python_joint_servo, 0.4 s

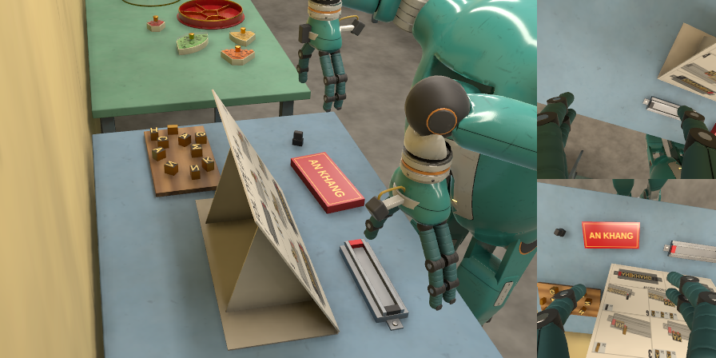R joints 97 58 -55 115 109 -105 -2, 360 -125 278, 0 0 -100, 10 100 0, 103, tips 0 -61 146, 12 59 147, -12 59 147. L joints 90 68 -58 80 -85 105 -57, 516 323 255, 0 0 -100, 0 -100 0, 126, tips 0 75 145, 12 -74 147, -12 -74 147. Torso joints 484. Base. Camera 1024 789 836, -43 -70 -57, -86 50 3
right.servo_j([1.701, 1.011, -0.961, 2.010, 1.907, -1.824, -0.036])
right.gripper.move(0.103)
right.move_thumb(0.000, -0.061, 0.146)
right.move_index(0.012, 0.059, 0.147)
right.move_middle(-0.012, 0.059, 0.147)
left.servo_j([1.564, 1.182, -1.017, 1.391, -1.477, 1.840, -0.992])
left.gripper.move(0.126)
left.move_thumb(0.000, 0.075, 0.145)
left.move_index(0.012, -0.074, 0.147)
left.move_middle(-0.012, -0.074, 0.147)
torso.move(0.484)
base.move(0.000, 0.000, 0.000)

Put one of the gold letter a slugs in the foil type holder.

right.servo_j([1.560, 1.330, -1.048, 2.142, 1.857, -1.678, -0.019])
right.gripper.move(0.077)
right.move_thumb(0.000, -0.051, 0.146)
right.move_index(0.012, 0.041, 0.147)
right.move_middle(-0.012, 0.041, 0.147)
left.servo_j([1.558, 1.177, -1.021, 1.386, -1.479, 1.837, -0.996])
torso.move(0.485)
